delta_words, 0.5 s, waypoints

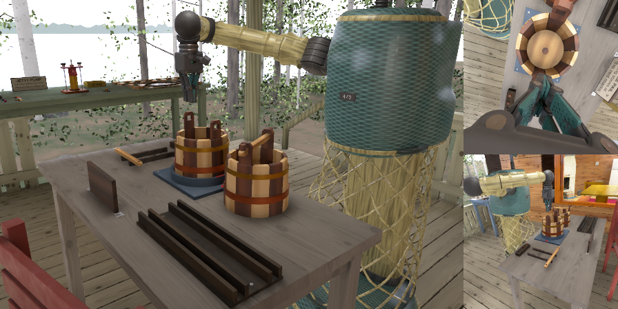R -139 218 1248, 0 100 0, -78 0 -62, 0. Base. Camera 1271, 0 32 95, 100 -1 0

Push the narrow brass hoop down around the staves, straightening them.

R right 26 down 5 away 13 tipaway 5 ccw 9 tipleft 4 open 34 B500500500
